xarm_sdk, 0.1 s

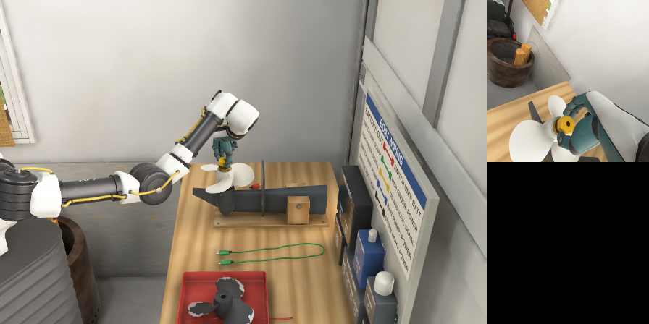R 616 -352 1048, 0 0 -100, 50 87 0, 33, tips 16 24 124, 23 72 125, 6 72 124, -10 40 66, -21 39 59. Base. Camera -476 -1125 1872, 71 46 -53, 54 -84 -1
arm.set_servo_cartesian([616.4, -352.4, 1047.5, -179.8, 0.0, 150.1])
arm.set_gripper_position(292)
arm.move_thumb(16.0, 23.9, 123.7)
arm.move_index(23.2, 71.6, 124.8)
arm.move_middle(6.3, 72.3, 124.5)
arm.move_ring(-10.1, 40.2, 65.5)
arm.move_little(-21.3, 38.9, 59.0)
base.move(0.0, 0.0, 0.0)

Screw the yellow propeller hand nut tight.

arm.set_servo_cartesian([616.6, -352.3, 1048.6, -179.8, 0.0, 152.3])
arm.set_gripper_position(284)
arm.move_thumb(14.9, 26.9, 123.3)
arm.move_index(23.5, 68.4, 125.0)
arm.move_middle(6.3, 70.8, 124.7)
arm.move_ring(-9.9, 40.2, 65.6)
arm.move_little(-21.3, 38.8, 60.3)
base.move(0.1, 0.0, 0.0)
